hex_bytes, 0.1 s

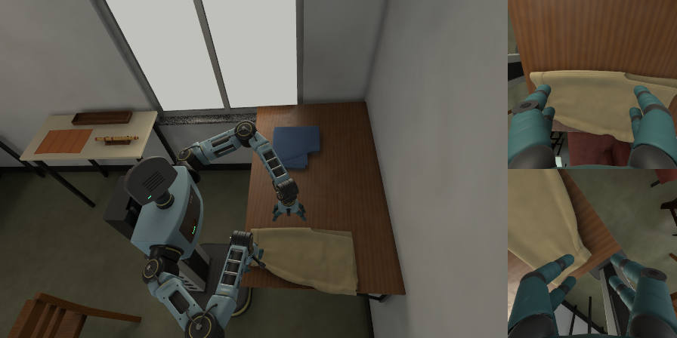R -168 1165 376, 0 100 0, -68 0 -73, 49, tips 18 -33 131, 19 33 131, -19 33 131, -19 -33 131. L 1 1156 566, -1 100 0, 100 1 -4, 112, tips 18 65 131, 19 -65 131, -19 -65 131, -19 65 131. Base. Camera 1326, -11 81 58, 99 13 0

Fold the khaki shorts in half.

7C17C984580280187E8E08008008008008008008008008008008008008337B18358007E18230DF8007F87E78007ED7E78007E07E78008137E7800800800
